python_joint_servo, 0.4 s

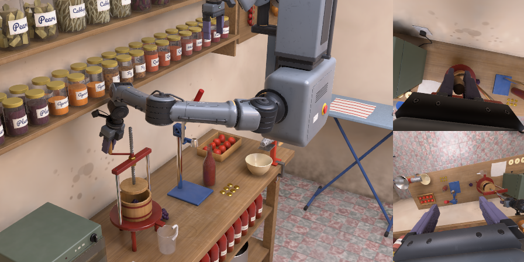R joints 158 7 -139 73 79 110 -64, 390 -41 1765, 0 0 -100, 0 100 0, 94. L joints 99 42 -105 73 -66 -1 -59, 668 335 1333, 35 0 -94, -1 -100 0, 24. Torso joints 754. Base. Camera -547 1627 2267, 47 -77 -44, -85 -52 0
right.servo_j([2.754, 0.114, -2.426, 1.275, 1.384, 1.911, -1.115])
right.gripper.move(0.094)
left.servo_j([1.728, 0.734, -1.836, 1.278, -1.146, -0.025, -1.025])
left.gripper.move(0.024)
torso.move(0.754)
base.move(0.000, 0.000, 0.000)

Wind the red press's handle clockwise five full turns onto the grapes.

right.servo_j([2.754, 0.115, -2.427, 1.275, 1.386, 1.911, -1.113])
left.servo_j([1.707, 0.592, -1.795, 1.297, -1.184, -0.081, -0.868])
left.gripper.move(0.021)
